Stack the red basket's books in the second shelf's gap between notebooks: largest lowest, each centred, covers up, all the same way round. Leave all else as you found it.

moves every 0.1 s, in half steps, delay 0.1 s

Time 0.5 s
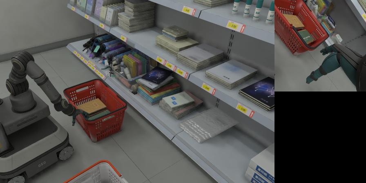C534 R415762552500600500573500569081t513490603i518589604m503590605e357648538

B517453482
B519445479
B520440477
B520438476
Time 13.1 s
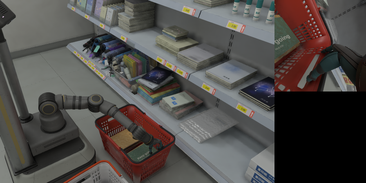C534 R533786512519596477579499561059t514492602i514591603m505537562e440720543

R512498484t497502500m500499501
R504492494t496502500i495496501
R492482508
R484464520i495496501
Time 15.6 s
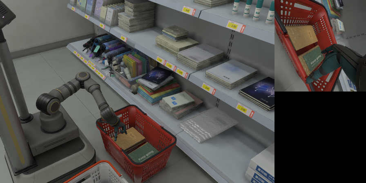C534 R476768527506595471560520578061t512489603i513589604m505536562e418702582

B517484514
B526476522
B527475522
B519482516
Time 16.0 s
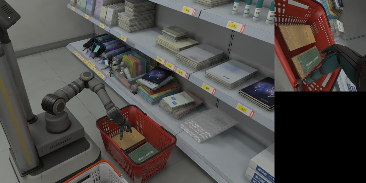C534 R488768531508595471556520581061t512489603i513589604m505536562e426702583

hold
hold
hold
R500500500
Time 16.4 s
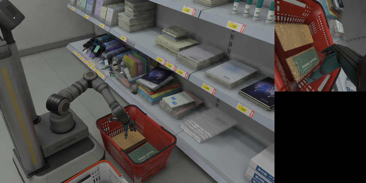C534 R491768532508595471555520581061t512489603i513589604m505536562e428702584

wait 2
E506498
E527488
E558474
E588461
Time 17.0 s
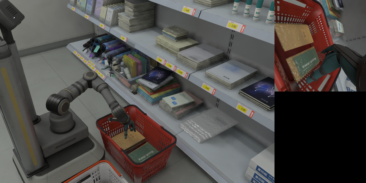C534 R491768532508595471555520581061t512489603i513589604m505536562e428702584

E603454
E597457
E569470
hold
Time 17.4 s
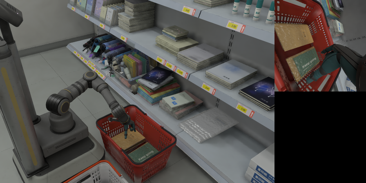C534 R491768532508595471555520581061t512489603i513589604m505536562e428702584

hold
hold
hold
hold
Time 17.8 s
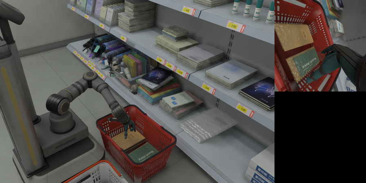C534 R491768532508595471555520581061t512489603i513589604m505536562e428702584

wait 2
R499500497
R497506493501504503500e503482495
R494514487502508504500e511464483
R488522482503510507500e517440471
R484526480503512509500e519416457
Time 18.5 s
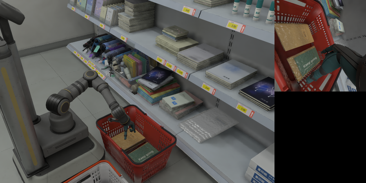C534 R490770531506596472557520580061t512489603i513589604m505536562e430698582

R483526486503510509500e517398442
R486518496502504508500e512386428
R494506506e501384419
R503492514498494499500e492388415
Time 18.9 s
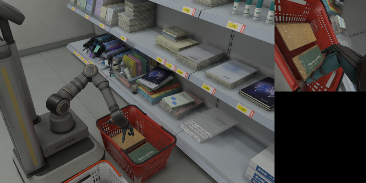C534 R487773529500596473559522578061t512489603i513589604m505536562e432681572

R512478518497490493500e483400417
R518470517497488491500e478416425
R519468515495488489500e478436440
R515474510e483458460
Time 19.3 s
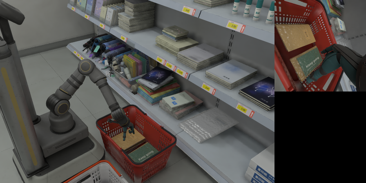C534 R490769532506596471555521581061t512489603i513589604m505536562e430667559

hold
hold
R502498501
hold
